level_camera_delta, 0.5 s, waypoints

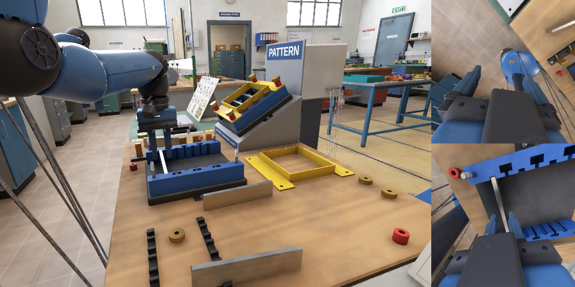R -155 230 580, 0 100 0, 97 0 26, 26. L -464 137 855, 0 100 0, 80 0 -61, 94. Base. Camera 313, -1 34 94, 100 4 0

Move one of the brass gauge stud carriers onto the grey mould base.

R490439588500583500500 L500500500 B500500500
